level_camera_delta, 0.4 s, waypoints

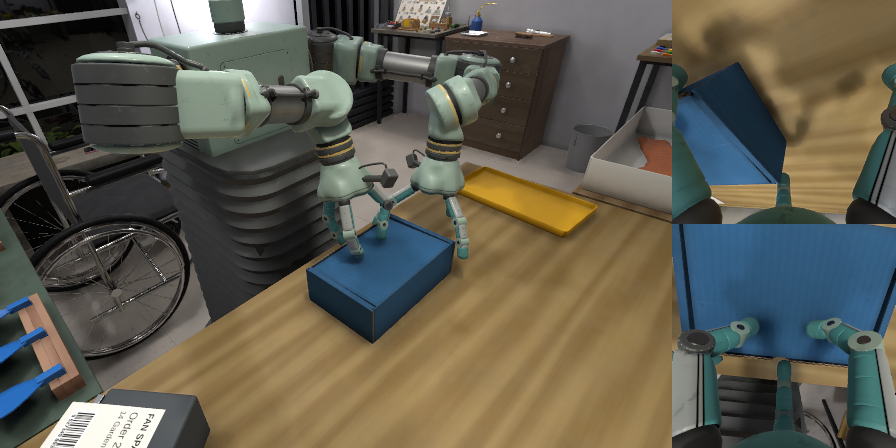R 24 408 555, 22 96 -18, -91 14 -39, 57, tips 0 -38 146, 29 18 145, -33 19 147. L 157 446 626, -10 98 -14, 60 17 78, 142, tips 0 100 134, 86 -50 135, -86 -50 134. Base. Camera 485, -3 56 83, 100 5 0

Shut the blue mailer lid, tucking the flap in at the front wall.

R499493499502500501484t500512500i492495502m511493500 L507486510t500500500i500500500m499500500 B500500500
